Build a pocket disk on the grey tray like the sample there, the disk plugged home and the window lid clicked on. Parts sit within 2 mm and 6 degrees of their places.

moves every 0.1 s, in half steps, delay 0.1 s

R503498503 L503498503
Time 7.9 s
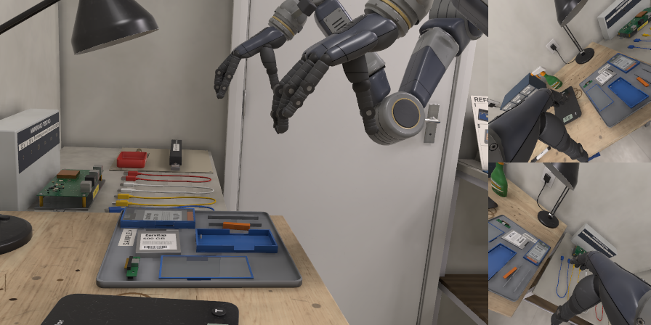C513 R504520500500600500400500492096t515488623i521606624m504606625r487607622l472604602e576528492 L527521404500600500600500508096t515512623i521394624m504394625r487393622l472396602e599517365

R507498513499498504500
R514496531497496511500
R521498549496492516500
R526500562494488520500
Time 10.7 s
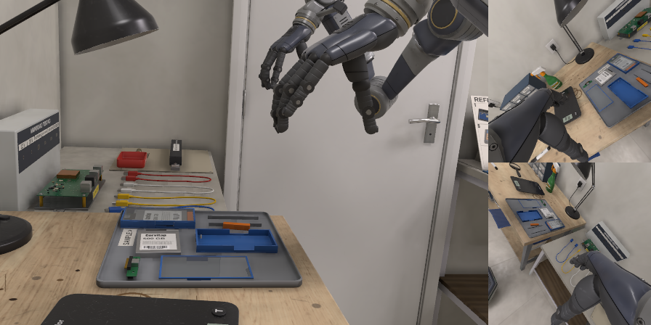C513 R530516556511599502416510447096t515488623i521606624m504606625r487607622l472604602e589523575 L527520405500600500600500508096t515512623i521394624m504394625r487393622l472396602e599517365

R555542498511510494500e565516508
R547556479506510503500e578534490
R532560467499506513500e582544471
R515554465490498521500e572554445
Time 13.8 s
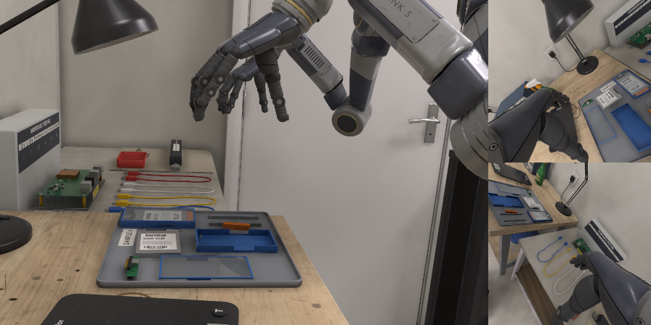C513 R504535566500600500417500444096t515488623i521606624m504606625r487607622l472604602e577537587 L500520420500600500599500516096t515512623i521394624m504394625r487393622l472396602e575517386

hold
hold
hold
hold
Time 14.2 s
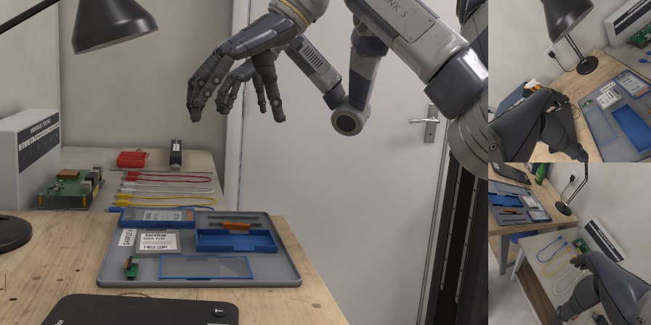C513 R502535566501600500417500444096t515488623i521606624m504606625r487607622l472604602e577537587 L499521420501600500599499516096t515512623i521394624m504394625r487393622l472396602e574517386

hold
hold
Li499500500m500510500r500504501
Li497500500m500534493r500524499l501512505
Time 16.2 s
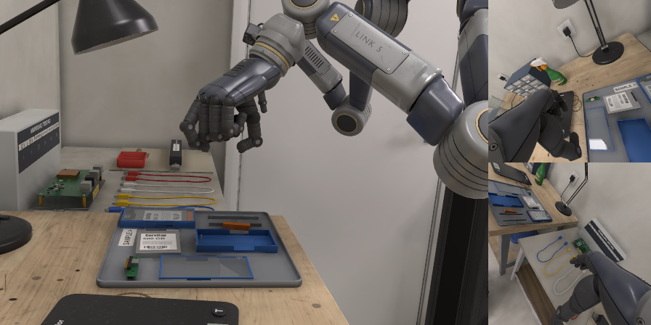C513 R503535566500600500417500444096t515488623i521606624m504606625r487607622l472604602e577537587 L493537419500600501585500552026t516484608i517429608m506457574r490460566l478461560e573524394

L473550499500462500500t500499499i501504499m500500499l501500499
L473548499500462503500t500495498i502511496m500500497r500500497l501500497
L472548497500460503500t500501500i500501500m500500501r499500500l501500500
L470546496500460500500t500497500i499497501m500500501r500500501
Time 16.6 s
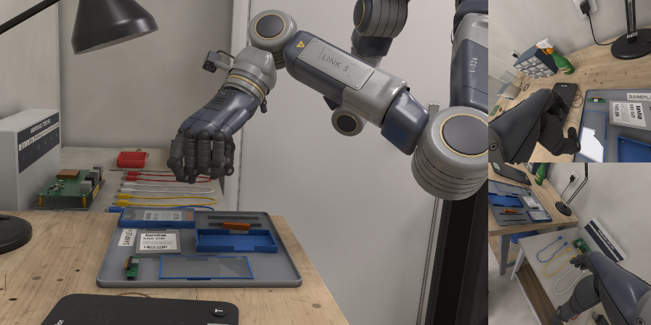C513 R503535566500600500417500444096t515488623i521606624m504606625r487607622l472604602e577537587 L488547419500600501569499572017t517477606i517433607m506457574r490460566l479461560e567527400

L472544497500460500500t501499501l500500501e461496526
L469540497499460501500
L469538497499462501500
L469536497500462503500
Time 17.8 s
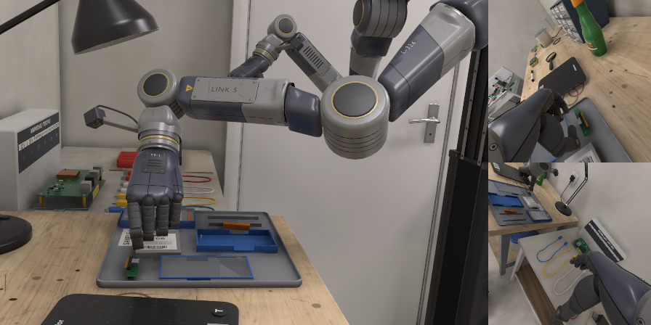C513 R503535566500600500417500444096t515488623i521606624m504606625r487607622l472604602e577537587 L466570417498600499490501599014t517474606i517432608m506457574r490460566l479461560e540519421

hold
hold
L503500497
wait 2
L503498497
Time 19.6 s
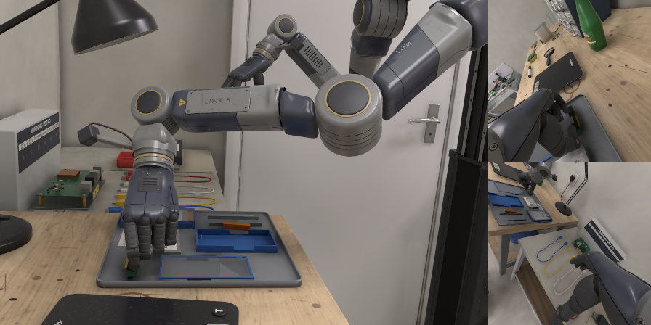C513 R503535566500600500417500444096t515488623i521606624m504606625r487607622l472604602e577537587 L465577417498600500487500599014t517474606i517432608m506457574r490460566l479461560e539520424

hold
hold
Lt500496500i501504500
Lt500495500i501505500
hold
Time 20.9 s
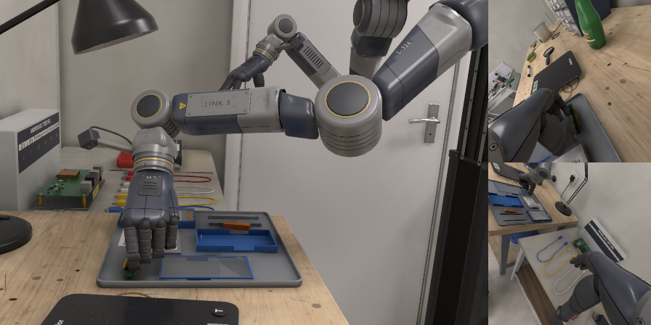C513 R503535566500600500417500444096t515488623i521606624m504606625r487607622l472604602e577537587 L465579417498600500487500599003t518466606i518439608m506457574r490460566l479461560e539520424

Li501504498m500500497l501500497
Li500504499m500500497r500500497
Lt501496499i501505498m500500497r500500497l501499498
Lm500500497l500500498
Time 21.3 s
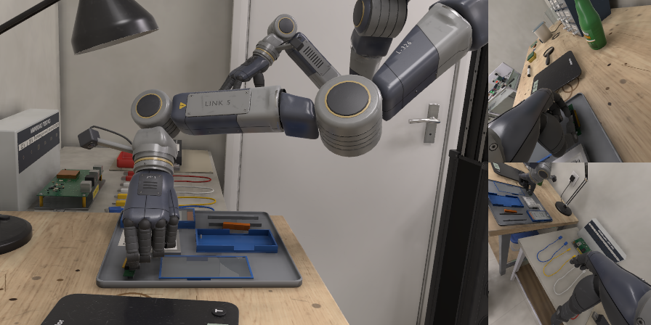C513 R503535566500600500417500444096t515488623i521606624m504606625r487607622l472604602e577537587 L465578417498600500487500599002t517466606i519442608m506457571r490460563l479461557e539520424

Lm500500497r500500497l500500498
L501496499t500496498m500500497r500500497l500500498
L501490499e499492493
L503484500m500500497r500499497l500499498
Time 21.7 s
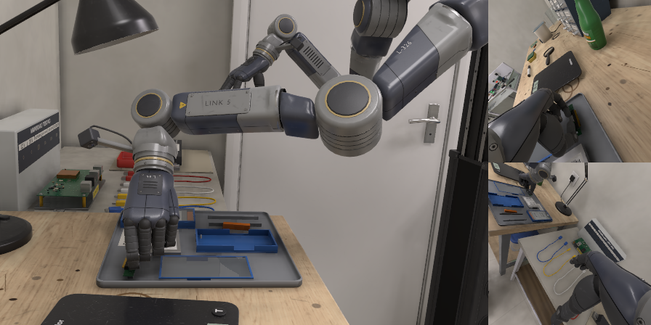C513 R503535566500600500417500444096t515488623i521606624m504606625r487607622l472604602e577537587 L465578417498600500487500599002t518466606i519442608m506456567r491460560l479460554e539520424

L504480499
L503478500
L501478499501502501500m500499498r499499499l500499499
L504484501501510501500
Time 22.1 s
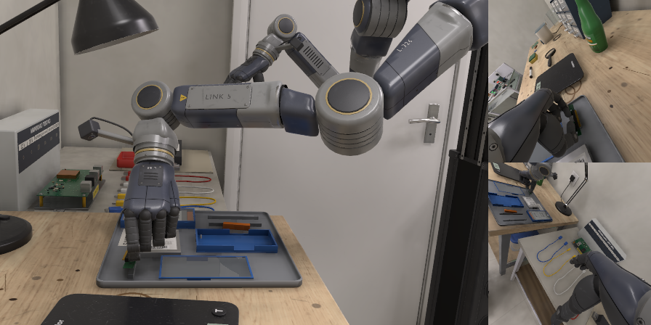C513 R503535566500600500417500444096t515488623i521606624m504606625r487607622l472604602e577537587 L466575417498600500487500599002t518466606i519442608m506456564r491459557l479460552e539519423

L507492504500518500500
L510496510500532500500m500499500r500499499l500499499
L513496513500544500500
L516496515499552501500
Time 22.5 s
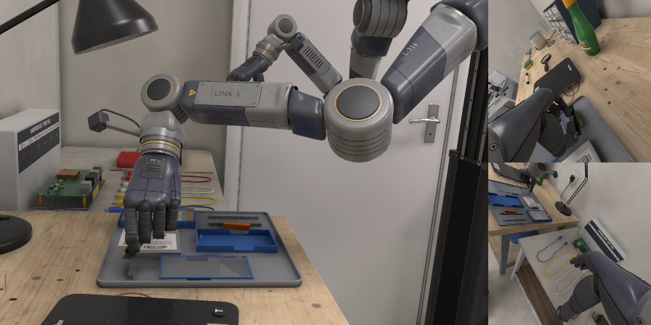C513 R503535566500600500417500444096t515488623i521606624m504606625r487607622l472604602e577537587 L466572418497600500498500600003t518466606i519442608m506455563r490459557l478459552e543521419

L517496517499556501500e548522463
L517496517501558501500e549518462
L516496515501558501500e548518466
L516496518501558501500e547516470
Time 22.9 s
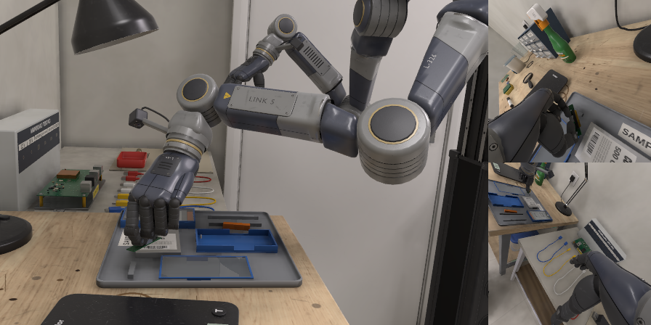C513 R503535566500600500417500444096t515488623i521606624m504606625r487607622l472604602e577537587 L469571422497600501542500591003t518466606i519442608m506455563r490458556l478458551e554527411

L516496518500558500500
L514496517500558500500
L517498517501556501500
L516498515501556501500e539500472
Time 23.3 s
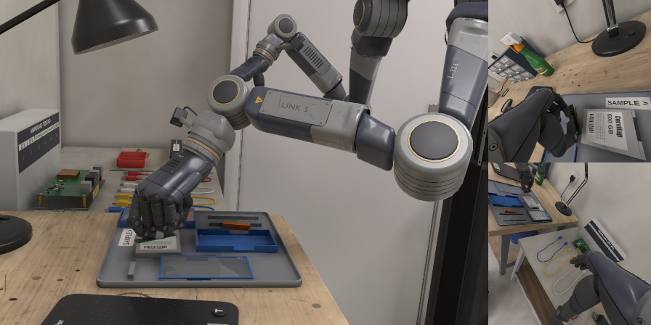C513 R503535566500600500417500444096t515488623i521606624m504606625r487607622l472604602e577537587 L472571426498600503577500564003t518466606i519442608m506455563r490458556l478458551e564530405

L514498517500558500500e531492469
L514498517500558500500e527488470
L516500518501558501500e522486472
L516500515501558501500
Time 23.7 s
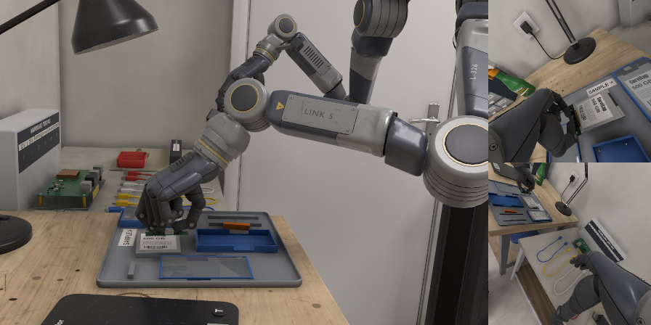C513 R503535566500600500417500444096t515488623i521606624m504606625r487607622l472604602e577537587 L475571430499600504597500525003t518466606i519442608m506455563r490458556l478458551e572529399

L516500515501558499500
L514500517501558499500
L516502518500558500500
L517502517500558500500
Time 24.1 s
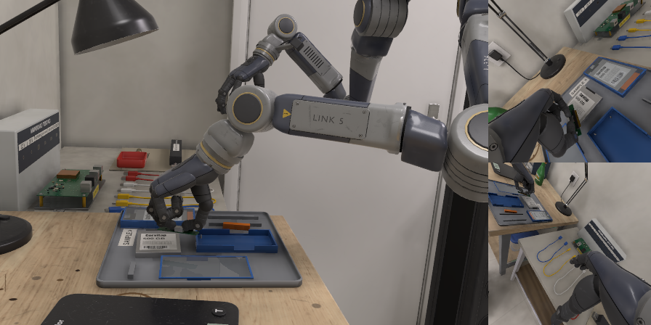C513 R503535566500600500417500444096t515488623i521606624m504606625r487607622l472604602e577537587 L478571434501600505598500481003t518466606i519442608m506455563r490458556l478458551e574524393

L516502518501558499500
L514502520503558500500
L516502518501558501500
L517502520500560500500
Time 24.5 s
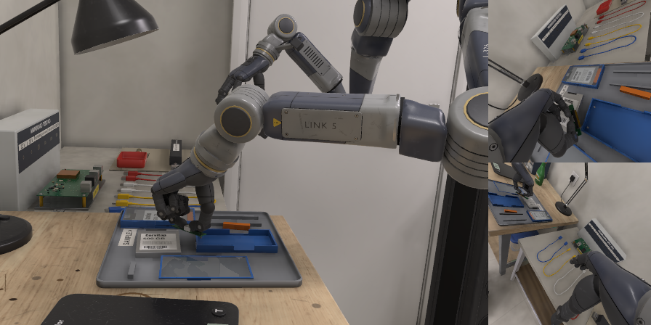C513 R503535566500600500417500444096t515488623i521606624m504606625r487607622l472604602e577537587 L481572438503600504581500441003t518466606i519442608m506455563r490458556l478458551e571520390

L517502520500560500500e460482506
L516504518501558499500
L514506517501556499500
L514504517500552500500
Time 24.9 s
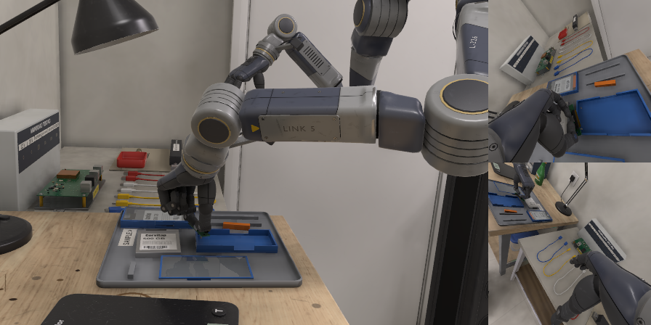C513 R503535566500600500417500444096t515488623i521606624m504606625r487607622l472604602e577537587 L484573441505600503552500415003t518466606i519442608m506455563r490458556l478458551e564516391

L513502515500544500500
L510502510500532500500
L506502506500518500500
L504500501500508500500
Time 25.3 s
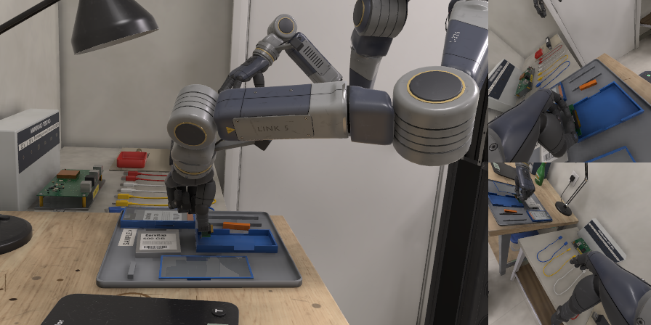C513 R503535566500600500417500444096t515488623i521606624m504606625r487607622l472604602e577537587 L486574445506600501516500401003t518466606i519442608m506455563r490458556l478458551e557515395

L503500500
hold
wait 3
L501498501
hold
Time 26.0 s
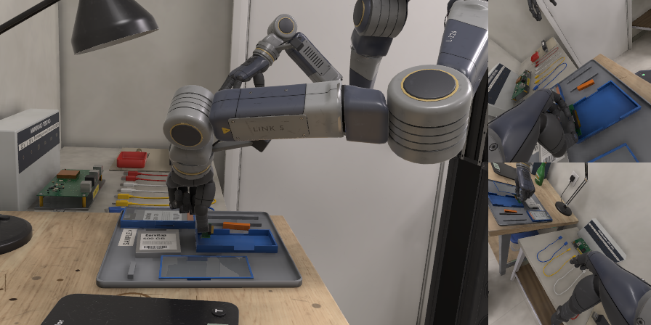C513 R503535566500600500417500444096t515488623i521606624m504606625r487607622l472604602e577537587 L486574445506600501513500401003t518466606i519442608m506455563r490458556l478458551e556515395

hold
L503498500
hold
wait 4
L500508497501494513500e520508491
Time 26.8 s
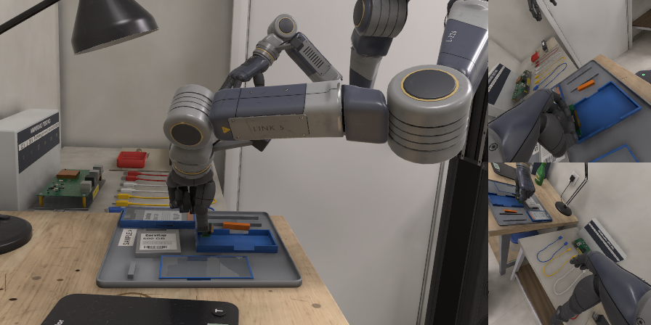C513 R503535566500600500417500444096t515488623i521606624m504606625r487607622l472604602e577537587 L486574446506600501513500401003t518466606i519442608m506455563r490458556l478458551e556515395

L499514496503488523500
L500512497500492520500
L501508499499498513500
L500506500
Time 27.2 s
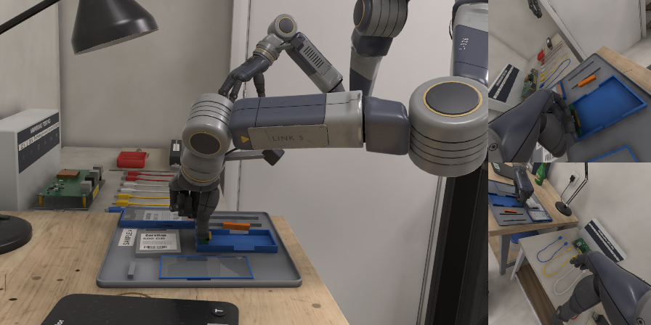C513 R503535566500600500417500444096t515488623i521606624m504606625r487607622l472604602e577537587 L485576445493600501518502402003t518466606i519442608m506455563r490458556l478458551e562518393

L499506501500500503500
L499504501499500507500
L501504501499500513500
L506504500499500516500
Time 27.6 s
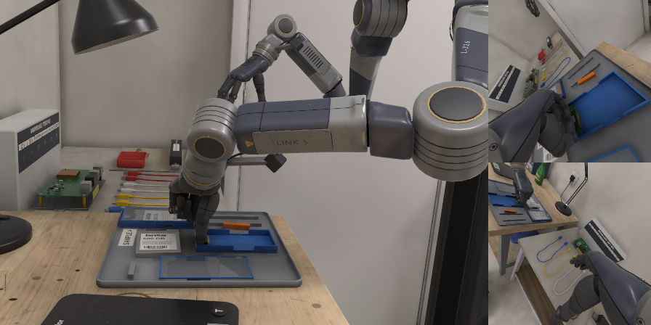C513 R503535566501600500417500444096t515488623i521606624m504606625r487607622l472604602e577537587 L484578445489599500518503402003t518466606i519442608m506455563r490458556l478458551e563519394

L506502500499500516500
L506500500499500510500
L503500500
hold
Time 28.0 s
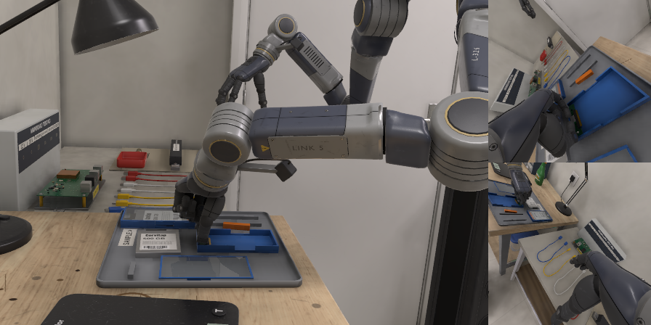C513 R503535566500600500417500444096t515488623i521606624m504606625r487607622l472604602e577537587 L485578445480598500518503402003t518466606i519442608m506455563r490458556l478458551e568522393

hold
Lt501497499i500503499r500499500
Lt500499500i500501500
Lt500501500i500499500r500501500
Lt500503501i500498500r500501500
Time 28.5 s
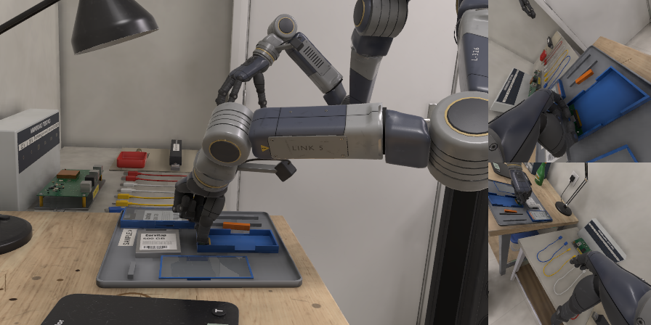C513 R503535566500600500417500444096t515488623i521606624m504606625r487607622l472604602e577537587 L485578445480598500518503402003t518466606i519442608m506455563r490457556l478458551e568522393

Lt500504500i500496500
Lt500505502i500495500
Lt500504501
Lt500503500
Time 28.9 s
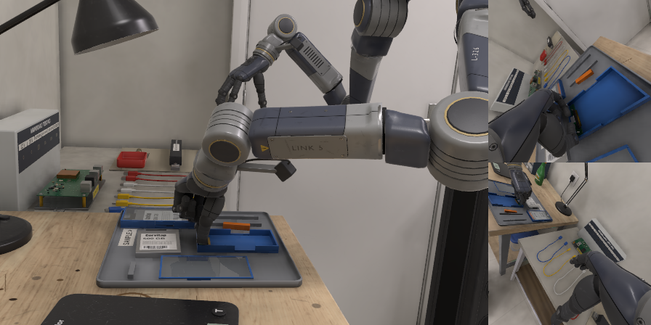C513 R503535566500600500417500444096t515488623i521606624m504606625r487607622l472604602e577537587 L485578445480598500518503402007t518469606i519439608m506455563r490458556l478458551e568522393

Lt500503499
L503496500
L503492500t500502500
L503484500t500498501i499499500m500501503r500501502l500501502
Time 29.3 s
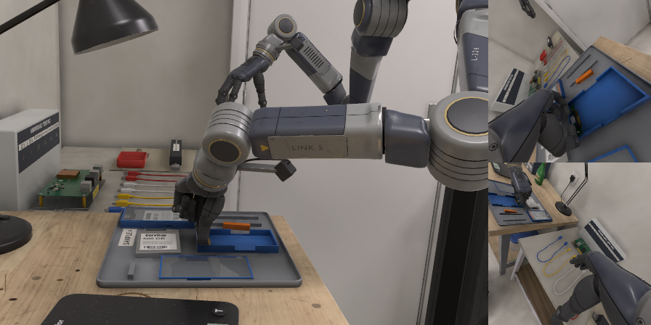C513 R503535566500600500417500444096t515488623i521606624m504606625r487607622l472604602e577537587 L485578445480598499518503402012t518472606i519437608m506455563r490458556l478458551e568522393

L503476500m500500506r500501506l500501503
L503472500m500500506l501502506e496486490
L501474501m500500506l500501503e494486489
L500482500m500501505r500500502
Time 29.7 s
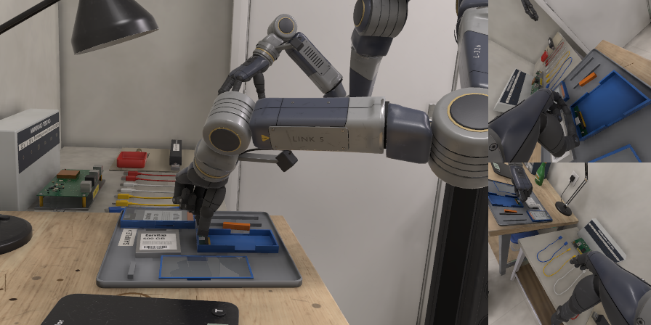C513 R503535566500600500417500444096t515488623i521606624m504606625r487607622l472604602e577537587 L485574445480598500518503402010t518471607i518436608m506455568r490459561l478459554e568520392

L501488499m500501504r500500502l500500502
L503492500m500501503
L503496500r500500502
Lr500500502l500500502
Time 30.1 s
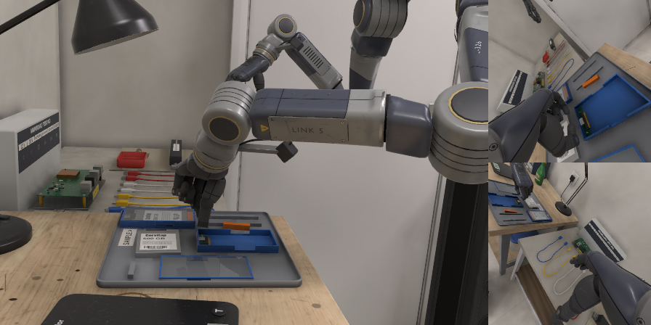C513 R503535566500600500417500444096t515488623i521606624m504606625r487607622l472604602e577537587 L485571445480598500518503402009t518470607i518436608m506456573r490459563l478460557e568519391

hold
Lr500500502
Ll501501501
hold
Lt500503504i499496506
Lt500514514i497483515
Lt501525517i497468516
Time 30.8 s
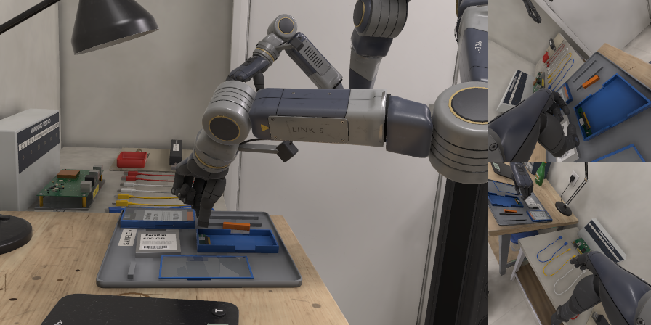C513 R503535566500600500417500444096t515488623i521606624m504606625r487607622l472604602e577537587 L485571445480598500518503402012t518472609i517433612m506457574r490460566l479461560e568519391

Lt499535512i499465508
Lt499529504
Lt498517499i501489498
Lt498507499
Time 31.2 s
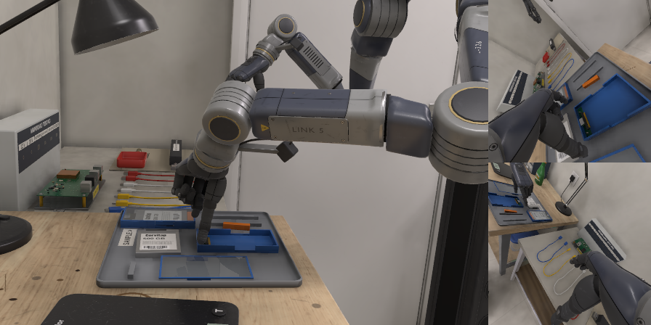C513 R503535566500600500417500444096t515488623i521606624m504606625r487607622l472604602e577537587 L485571445480598500518503402067t517509624i515396624m506457574r490460566l479461560e568519391

Li500499500
hold
Ri499500500m500495500r500499500
Ri497500500m500471496r500482501l500495503
Ri495500500m501446477r501452490l503467506
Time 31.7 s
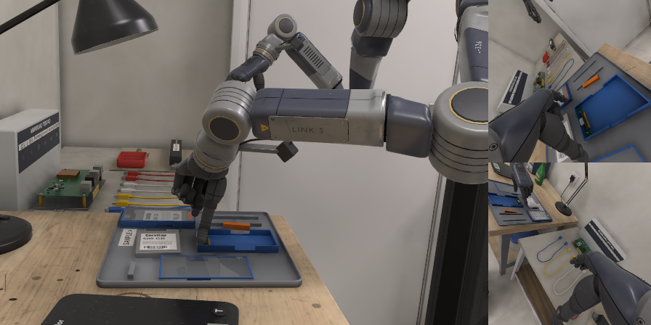C513 R503535566500600500417500444096t515488623i521606624m504605625r487607622l472604602e577537587 L485571445480598500518503402072t515512623i515394624m506457574r490460566l479461560e568519391

Ri495500500m502447460r502437461l507440489
Rm502467455r502455449l507442460
Rm501489470r501481459l502469454
Rl501494468
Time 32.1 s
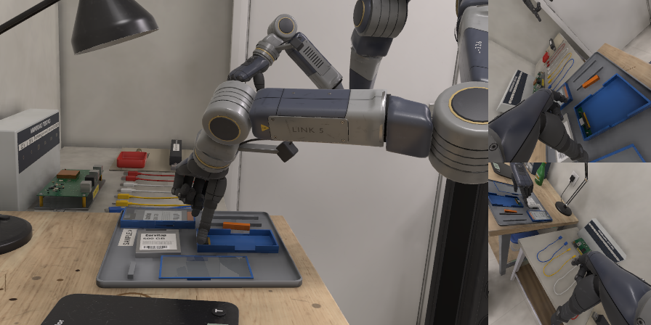C513 R503535566500600500417500444072t515488623i515605624m506545582r489541579l478539581e577537587 L485571445480598500518503402072t515512623i515394624m506457574r490460566l479461560e568519391

Rr501499496l501501491
Rt500501500i500496501r501500495l501500496 Lt500495501i500504501
R500498489t500510502i500485502 L508488494500494500500t500486502i500516502
R496498473500502500500t500512501i500485501 L518474484501488499500t500484501i500517502
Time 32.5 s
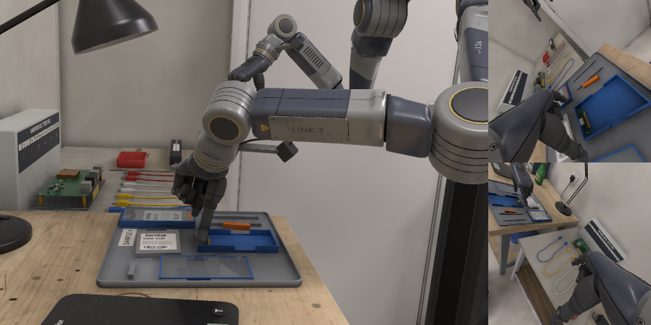C513 R503535566500600500417500444071t515488623i515605624m506544575r490540570l479539562e577537587 L485571445480598500518503402070t515511623i515395624m506457574r490460566l479461560e568519391

R488500449500506500500t500514501i500493501 L534458469501478496500t500487500i500514500
R483502427500508500500t500504500i500497500 L548442455500466494500t500490500i500511500
R478506408500508500500t500504500 L558434445501458493500t500487500i500511500e573484466
R475508400500508503500t500503500i500495500m500500499 L562432440503456492500t500486500i500513500
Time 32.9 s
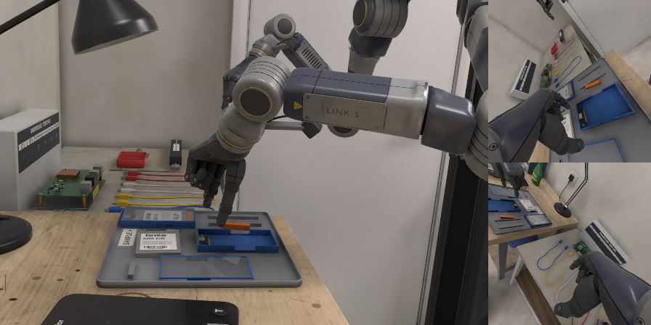C513 R500536556501600500415501447051t515502625i515592626m506544575r490540566l479539560e573538586 L491562439483598497534503406044t515494624i515414625m506457574r490460566l479461560e577518386

R474512398500510503500t499500500i500501500 L563436439503454492500i500511500
R474514398499510501500t500504500i500496500 L563442439503454492500t500492500i500505500
R474516398499510501500t500513500i500487500m500500498r500500498l500500498e442492485 L565448440506454491500t500499500i500503500
R474516401500510503500t500501500i500500499m500500501r499500500l500500499 L563452439506454491500t500498500
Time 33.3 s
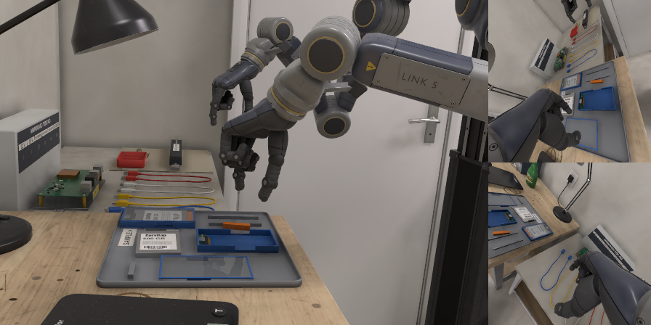C513 R493539530500600499411500454046t515504625i515588626m506544574r490540566l479539560e562539582 L507547424491599495568502426023t515480625i515427626m506457574r490460566l479461560e596515382

R474518401500510503500i500504500l500500501 L563458439506452491500t500498499i500505499e578486504
R474522398499510501500r500500501l500500501 L565464437506454491500t500499500i500501500
R474524398499510501500i500503500 L561470442506458494500t500496499i500503499
R473524400499510501500 L552478450506462497500t500501500i500499500
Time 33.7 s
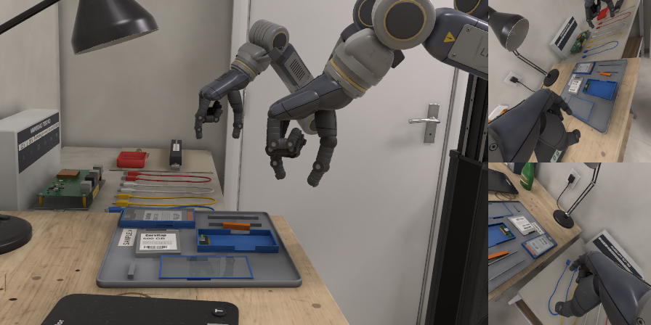C513 R488543511500600500408500460046t515505625i515588626m506544575r490540566l478539560e547536576 L520539412497600497587501451019t515478624i515430625m506457574r490460566l479461560e614513383

R474528401499510501500e436480448 L539486466504472496500t500499500
R474530401499510501500e442478442 L524492479503484497500
R473532400499510501500e449478432 L513496490501492499500
R473534400499510501500e454476427 L506498497
